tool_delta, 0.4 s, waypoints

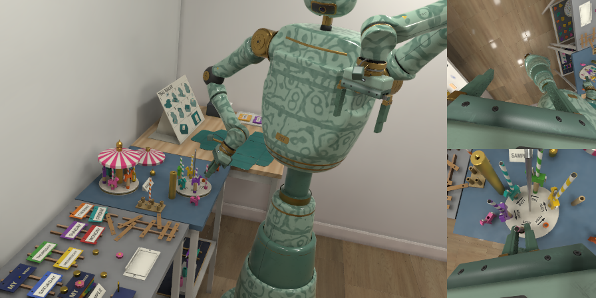R 25 859 1596, -51 86 -8, -15 0 99, 14. L 377 356 1021, 0 100 0, -65 0 76, 110. Base. Camera 948, 4 42 91, 99 -11 0

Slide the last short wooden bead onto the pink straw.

R477500536500500500496 L500500500 B500500500
